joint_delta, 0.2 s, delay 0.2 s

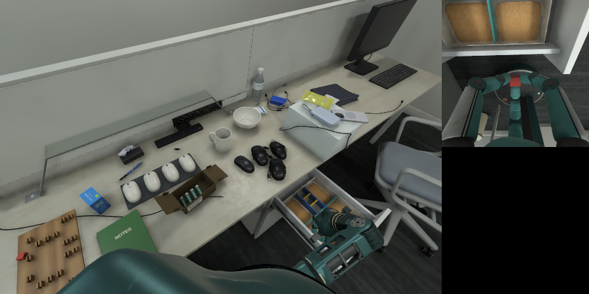R joints 20 19 86 35 -90 122, 491 -83 702, -8 2 -100, -71 -70 5, 17, tips 0 -19 153, 16 9 153, -12 7 152. Torso joints 579. Base. Head 41 49. Camera 87 51 1471, 49 43 -76, 66 -75 0

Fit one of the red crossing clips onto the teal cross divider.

R500499503500499501485t501508497i492491495m504498498 B615500499
